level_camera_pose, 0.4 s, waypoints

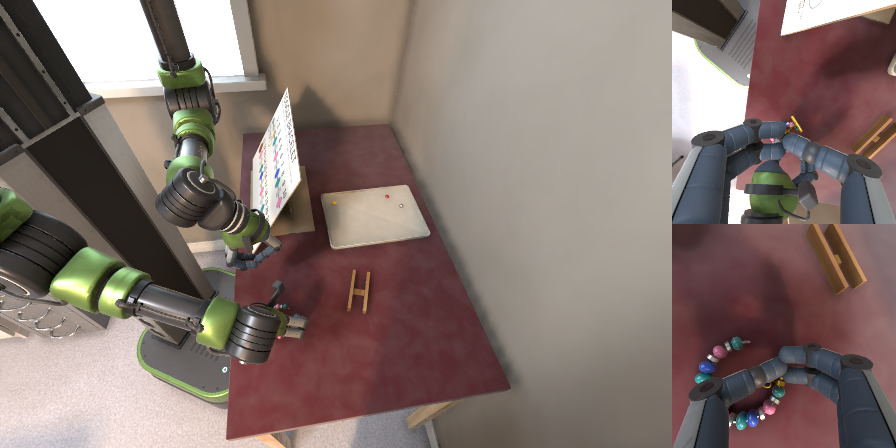R -78 716 293, 47 82 32, 84 -30 -45, 0, tips 0 -6 129, 12 4 130, -12 5 130. L -163 590 376, 0 100 0, 96 0 29, 0, tips 0 8 129, 12 -7 131, -12 -5 130. Base. Camera 732, 2 77 64, 100 -2 0
R481679323547582532584470455000t500500500i500500500m500500500 L459648344500600500596500529000t500500500i500500500m500500500 B500500500

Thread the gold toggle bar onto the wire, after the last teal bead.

Rt500501499i500499499m500500499 Lt500498499i500503498
